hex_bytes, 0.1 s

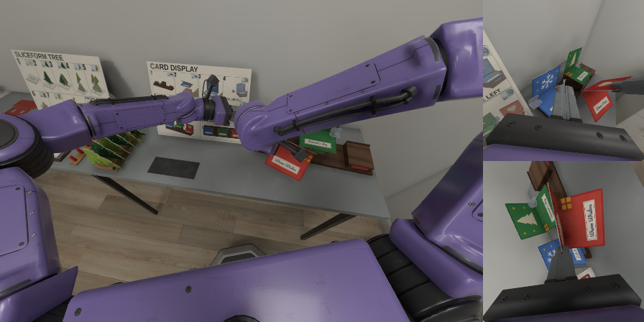R 123 372 334, 45 73 51, -40 68 -62, 0. L 22 371 451, 92 30 25, 28 -5 -96, 0. Base. Camera 575, 0 83 56, 100 0 0

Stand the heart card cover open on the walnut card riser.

800800800800800800FD9800800800800800800FF480B80073F
